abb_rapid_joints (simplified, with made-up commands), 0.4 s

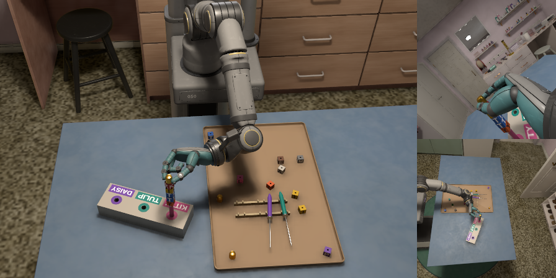R joints -11 51 -3 78 85 -76 38, 651 -114 1015, 86 -51 -5, -51 -86 0, 3, tips 12 29 104, 13 51 105, 6 38 52. Torso joints 516. Base. Camera 1356 -87 1852, -70 6 -71, 8 100 0
MoveAbsJ [-10.8,51.2,-3.4,77.8,85.0,-76.4,38.0], v10, fine, tool0;
g_MoveTo 3.2;
Set_thumb [12.4,28.6,104.3];
Set_index [13.3,50.8,105.0];
Set_middle [5.7,38.0,52.4];
Set_torso [515.5];
Set_base [0.0,0.0,0.0];

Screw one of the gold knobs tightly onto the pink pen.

MoveAbsJ [-7.2,37.3,-8.8,103.9,49.9,-56.4,63.4], v300, fine, tool0;
g_MoveTo 4.8;
Set_thumb [12.0,27.4,104.3];
Set_index [13.2,52.0,105.1];
Set_middle [5.7,38.0,53.3];
